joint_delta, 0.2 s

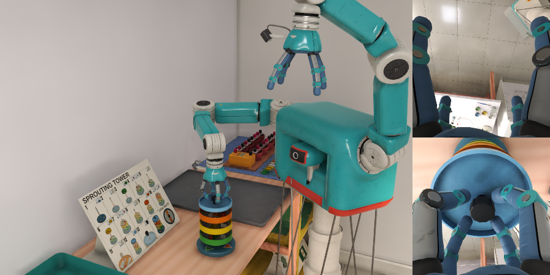R joints 80 49 -76 113 88 -84 -88, 395 -148 209, -1 -1 -100, -98 20 0, 38, tips 0 -25 123, 25 0 123, 0 26 123, -25 0 123. L joints 161 52 -146 49 -29 115 -81, 394 335 715, 9 0 -100, 0 -100 0, 126, tips 0 73 123, 73 0 123, 0 -73 123, -73 0 123. Torso joints 524. Base. Camera 974 1163 916, -37 -88 -31, -92 39 -2

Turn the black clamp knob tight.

R516505488504509508232499t500500500i500500500m500501500r500500500 L496493499480502511493500 T496 B500500500
